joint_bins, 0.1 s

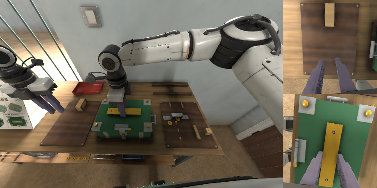R joints 105 3 -103 87 106 -79 -3, 420 50 935, 0 0 -100, 99 -12 0, 35. L joints 91 67 -85 104 92 -97 40, 438 356 952, -1 0 -100, 5 -100 0, 28. Torso joints 346. Base. Head -6 46. Camera 150 -8 1317, 69 -7 -72, -10 -99 0

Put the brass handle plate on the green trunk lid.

127 128 127 128 127 129 128 0 128 128 128 128 128 128 128 56 128 128 128 128 128 128
